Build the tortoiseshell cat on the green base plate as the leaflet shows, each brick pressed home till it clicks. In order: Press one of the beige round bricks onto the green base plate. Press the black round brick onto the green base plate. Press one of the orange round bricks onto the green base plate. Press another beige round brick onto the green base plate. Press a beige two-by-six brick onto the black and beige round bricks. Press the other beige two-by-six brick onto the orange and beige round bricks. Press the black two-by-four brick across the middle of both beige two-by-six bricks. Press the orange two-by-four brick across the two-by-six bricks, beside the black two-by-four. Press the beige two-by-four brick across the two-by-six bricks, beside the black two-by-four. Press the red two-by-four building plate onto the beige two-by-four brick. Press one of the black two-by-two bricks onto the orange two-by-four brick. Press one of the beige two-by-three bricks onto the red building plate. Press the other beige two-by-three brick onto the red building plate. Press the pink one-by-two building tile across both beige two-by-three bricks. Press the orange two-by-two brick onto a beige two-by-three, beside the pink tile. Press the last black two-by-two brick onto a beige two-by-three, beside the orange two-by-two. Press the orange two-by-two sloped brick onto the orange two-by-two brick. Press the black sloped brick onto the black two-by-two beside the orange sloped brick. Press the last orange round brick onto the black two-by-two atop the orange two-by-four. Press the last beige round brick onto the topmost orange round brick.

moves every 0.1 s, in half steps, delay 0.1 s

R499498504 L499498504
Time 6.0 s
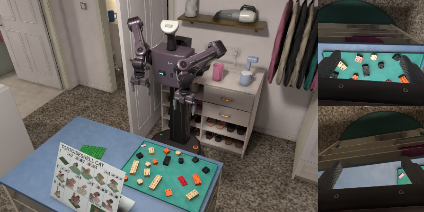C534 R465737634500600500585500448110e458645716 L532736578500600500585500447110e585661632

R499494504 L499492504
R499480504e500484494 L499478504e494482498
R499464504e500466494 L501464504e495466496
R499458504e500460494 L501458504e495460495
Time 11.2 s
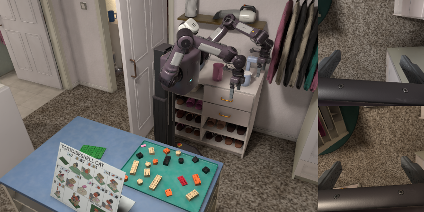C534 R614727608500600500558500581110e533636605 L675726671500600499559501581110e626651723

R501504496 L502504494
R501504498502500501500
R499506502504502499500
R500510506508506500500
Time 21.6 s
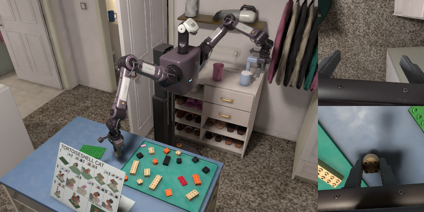C534 R429784543500600500443501582029e453665592 L675726671500600499559501581110e626651723

R433504516500536500500
R432504518500534500500
R430502520501534502500
R428502519501536502500
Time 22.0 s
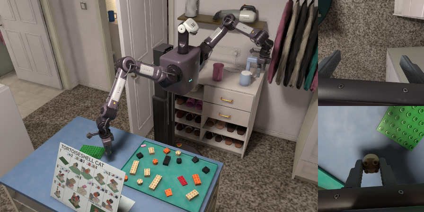C534 R412784549501600500470500595029e449669595 L675726671500600499559501581110e626651723

R426504518500536500500
R426504520500534500500
R423504522500534500500
R421508521500534500500
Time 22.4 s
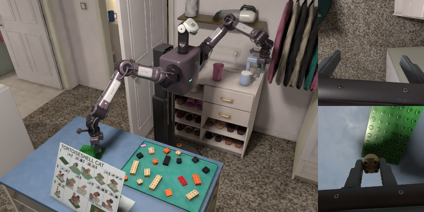C534 R398784553500600500494500600029e446674596 L675726671500600499559501581110e627651723

R423512522502532501500
R432516518501526502500
R447520512499520502500
R467522507500512500500
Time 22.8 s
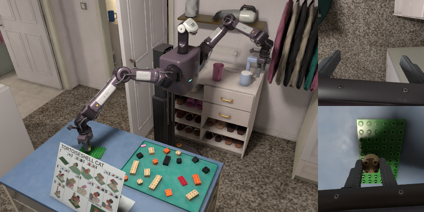C534 R381786559500600500518500598029e443684595 L675726671500600499559501581110e627651723

R483520501
hold
R499506498
R499504498500502500500
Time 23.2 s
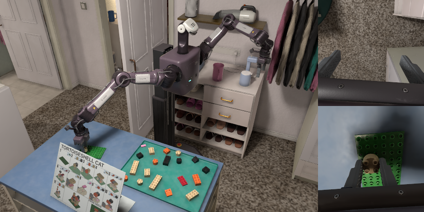C534 R377789560500600500523500597029e441689594 L675726671500600499559501581110e627651723

hold
hold
R498512501502500501500
R497520503
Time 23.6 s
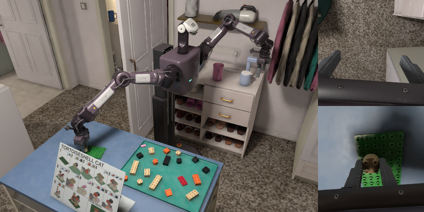C534 R377789560500600500524500597029e441689594 L675726671500600500559501581110e627651723

R498520499501502502500
R499518498
R499516498500500500500
R499512498
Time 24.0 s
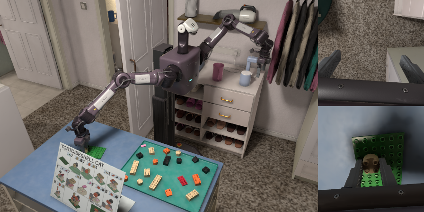C534 R377792561499600500525500597029e441691594 L675726671500600499559501581110e627651723

hold
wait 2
R499512498
R499516498
R499520498
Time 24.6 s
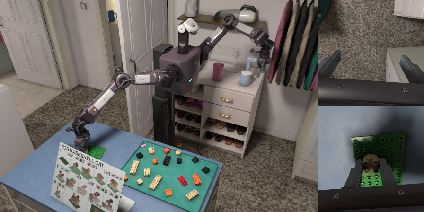C534 R377793561499600500525500597029e441692594 L675726671500600499559501581110e627651723

R499524498
R501522498
R501524498
hold
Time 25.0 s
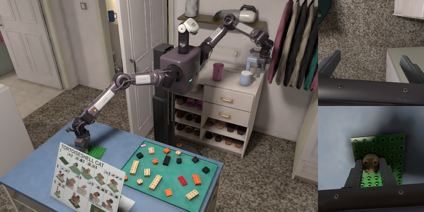C534 R377794561499600500525500597029e441693594 L675726671500600499559501581110e626651723

hold
R499516498
R499508498
R499506498
hold
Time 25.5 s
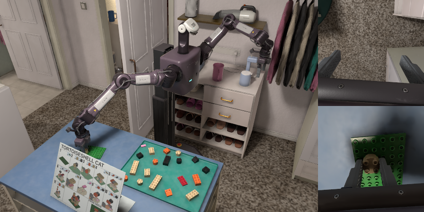C534 R377794561499600500525500597029e441692594 L675726671500600500559500581110e626651723

hold
hold
R501506498502500501516
hold
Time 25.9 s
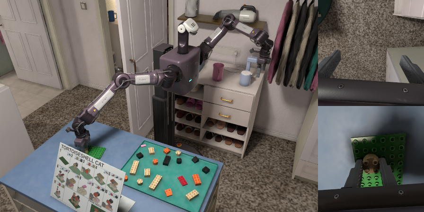C534 R376794561499600500525500597029e441692594 L675726671500600500559501581110e627651723

R499506498501500498500
hold
hold
R499504498
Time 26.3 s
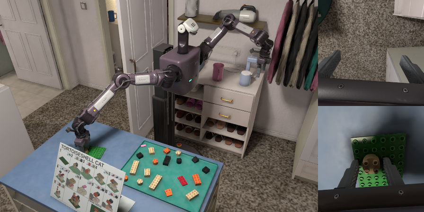C534 R377794561500600500525500597045e441692594 L675726671500600500559500581110e627651723

R499502498
R499488498
R501474496
R512466495500504500500
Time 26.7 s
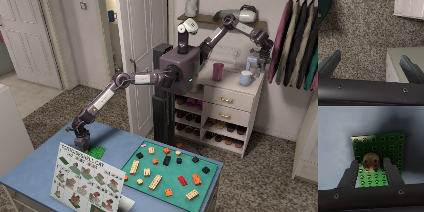C534 R377792561500600500525500597045e441691594 L675726671500600500559500581110e627651723

R529466492500508500500
R558472485500512500500
R582482482500516500500
R595490479502520501500
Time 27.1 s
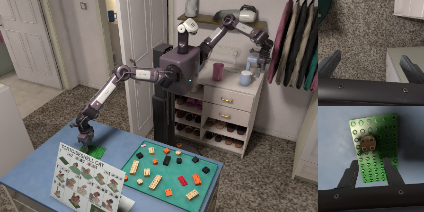C534 R389784559499600500533500594045e443678600 L675726671500600500559500581110e627651723

R598498478502524499500
R600502477501526498500e499474554
R600504477501526498500
R602504479501526498500
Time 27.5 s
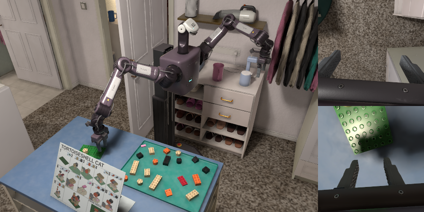C534 R409783555499600500549500587045e444674604 L675726671500600500559500581110e626651723

R602502479500526500500
R602502477500528500500
R602504477501528498500
R602504477501528498500
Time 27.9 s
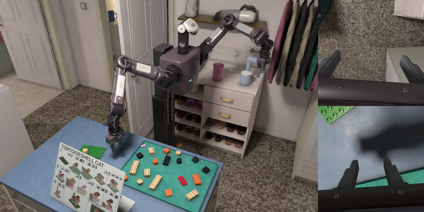C534 R432783550499600500566500575045e443673608 L675726671500600500559500581110e626651723

R600502478501530498500
R600502478501530498500
R602504477500528500500
R602504477500528500500
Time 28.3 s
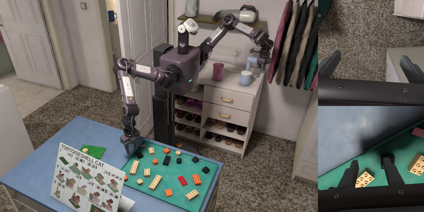C534 R457782546500600500582501557045e443676603 L675726671500600500559500581110e626651723

R600502477501530498500e496520486
R600502477501528498500e497522480
R602502477500528500500e504522470
R602502479502528501500
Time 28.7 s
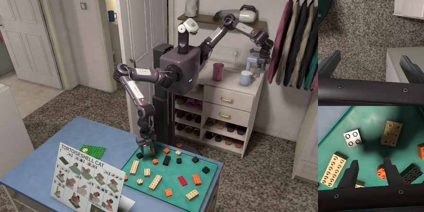C534 R477782542500600500592500540045e443681596 L675726671500600500559500581110e626651723

R602502477501526498500
R600504477500524500500e524510451
R600504477500524500500e534502447
R593506479500522500500e535510450
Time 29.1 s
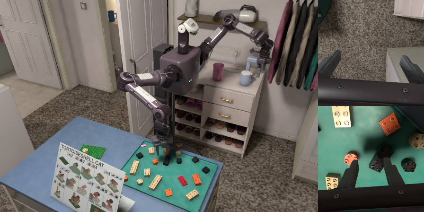C534 R500782538500600500598500521045e449687581 L675726671500600500559500581110e626651723

R587510481500518500500e531514457
R571514483501514498500e528512466
R554518486501510498500
R534520489500506500500
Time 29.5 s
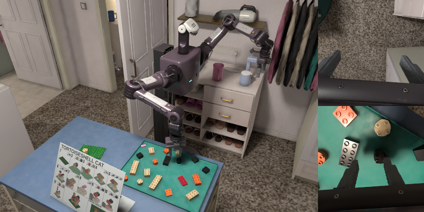C534 R518784534500600500600500507045e460694566 L675726671500600500559500581110e626651723

R519520493
R508514494
hold
hold
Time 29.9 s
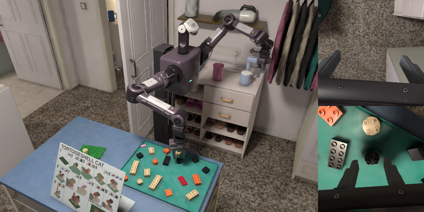C534 R521787534500600500600500506045e462696564 L675726671500600500559500581110e626651723

hold
R503514497
R505526497501502498500
R503534497
R501534496500500500500
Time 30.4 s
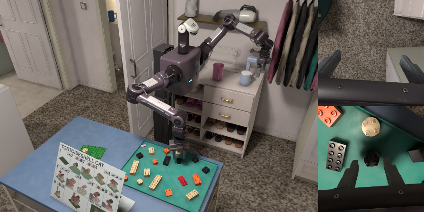C534 R521790534500600500600500506045e462697564 L675726671500600500559501581110e626651723

R501528496
R501520496
hold
hold
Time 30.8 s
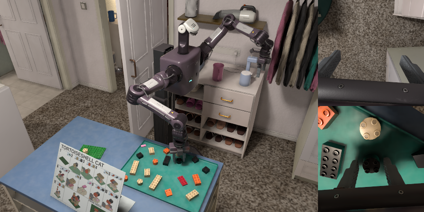C534 R521795534500600500600500506045e463698563 L675726671500600500559500581110e626651723

hold
R501504496500500500460
R502504494500500500460
R502504494500500500460
R501504496
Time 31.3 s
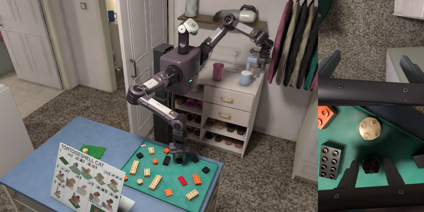C534 R521794534500600500600500506040e463698563 L675726671500600499559501581110e626651723

R501504496500500500467
hold
R499496496
R495482496
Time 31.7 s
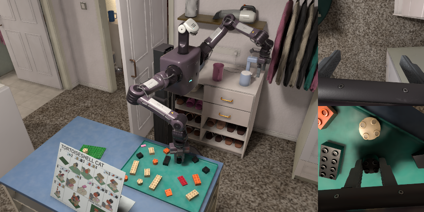C534 R521794534500600500600500506030e463698563 L675726671500600500559500581110e626651723

R484470499500502500500
R467464505
R443464511500504500500
R421474515502504501500
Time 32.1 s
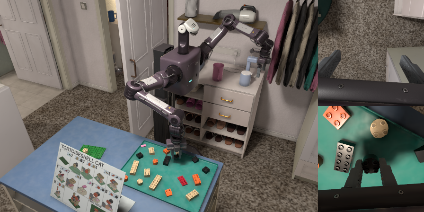C534 R516787535500600499600500505029e459693567 L675726671500600500559500581110e626651723

R409486520502504501500
R405494521502506501500
R403498520501506498500e461448593
R401500518500506500500e465456592
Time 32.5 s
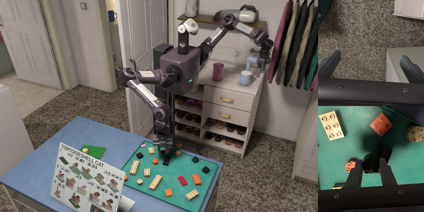C534 R492783541500600500600500500029e450678585 L675726671500600500559501581110e626651723

R401502520500506500500
R401502520500506500500
R401500518500506500500
R401500518500506500500
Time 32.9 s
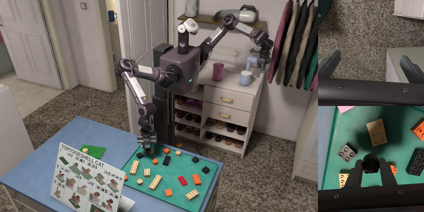C534 R473782546501600500600499496029e447673596 L675726671500600499559501581110e626651723

R401500520502508501500
R401500520501508502500
R403502518499506502500e515458548
R410502518500506500500e544430515
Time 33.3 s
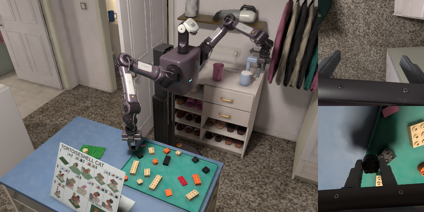C534 R451782551501600500600499490029e446669605 L675726671500600499559501581110e626651723

R414500517500506500500e548432499
R410498516499506502500e529460508
R403500518500506500500
R398500521500506500500
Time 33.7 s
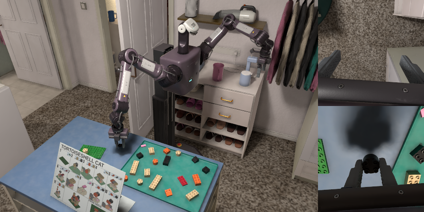C534 R431781556500600500599500486029e453659602 L675726671500600500559501581110e627651723

R398502523500508500500
R398502521501508502500
R401500520501506502500
R403500520500504500500
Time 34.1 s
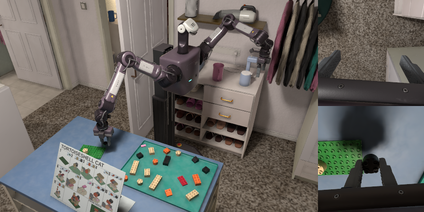C534 R408781561500600500598500480029e450663603 L675726671500600499559501581110e626651723

R403502520500506500500
R407508519
R418514516501504502500
R437520511
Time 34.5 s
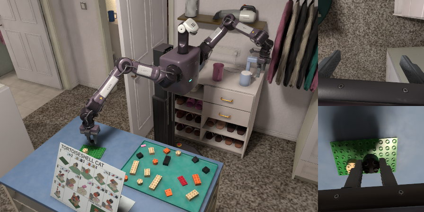C534 R386782567501600500597499477029e445674601 L675726671500600499559501581110e626651723

R452524507499502502500
R472524503
R487522501500502500500
R496514499
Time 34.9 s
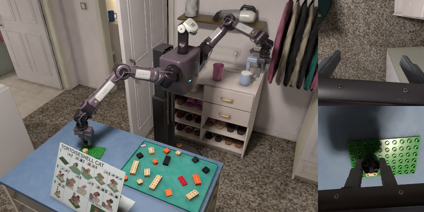C534 R379786569500600499597499475029e442680600 L675726671500600499559501581110e627651723

hold
hold
hold
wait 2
R497504497
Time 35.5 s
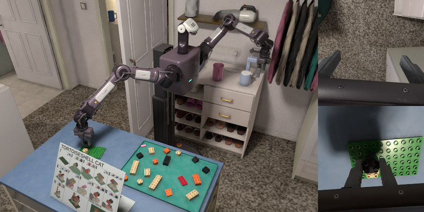C534 R379786569500600500597500475029e442681600 L675726671500600500559501581110e627651723

hold
hold
hold
R500506500
R500510500502500501500
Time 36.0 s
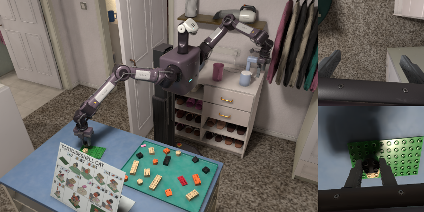C534 R378787569500600500597500475029e442681600 L675726671500600500559501581110e627651723

R501516498
R499520496
R499522498
R499522498
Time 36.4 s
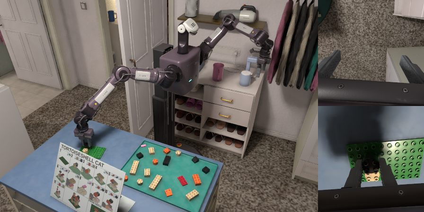C534 R379790569500600500597500475029e441683599 L675726671500600499559501581110e627651723

R497518495
R499514496
R501512498
R499508498
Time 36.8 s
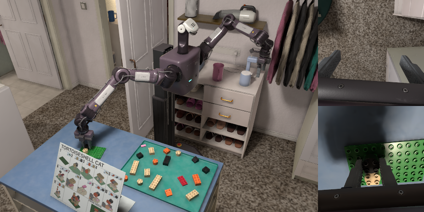C534 R379793569500600500597500475029e441685599 L675726671500600500559501581110e627651723

R499506498
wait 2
R499510498
R501514498
R501518496
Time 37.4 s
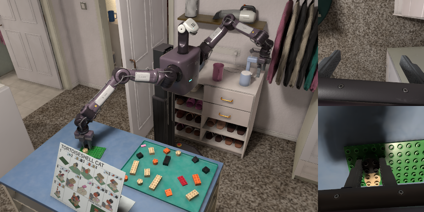C534 R378793569500600500597500475029e441686599 L675726671500600499559501581110e627651723

R501522496
R501520498
R501522496
hold
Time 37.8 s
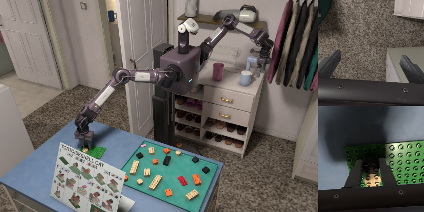C534 R378794569500600500597500475030e440687598 L675726671500600499559501581110e626651723

R501520496
R501514496
R501506496
R501504496
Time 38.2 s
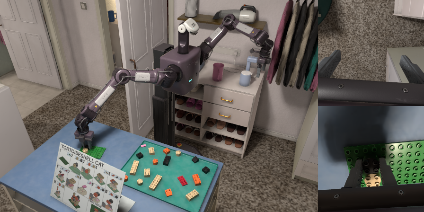C534 R378794569500600500597500475029e441686598 L675726671500600499559500581110e626651723

hold
hold
R501504498500498500516
hold
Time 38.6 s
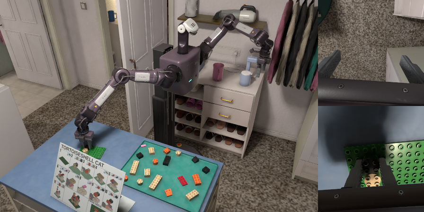C534 R378794569500600500597500475030e441686599 L675726671500600500559500581110e626651723

hold
hold
hold
hold
R499500498
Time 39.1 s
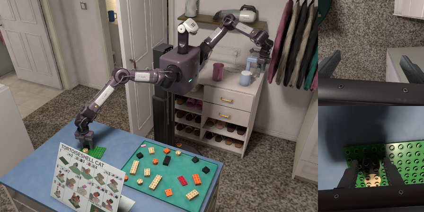C534 R379794569500600500597500476046e441686599 L675726671500600500559500581110e626651723

R499488498
R501474496
R512466493502496501500
R528464489500490500500
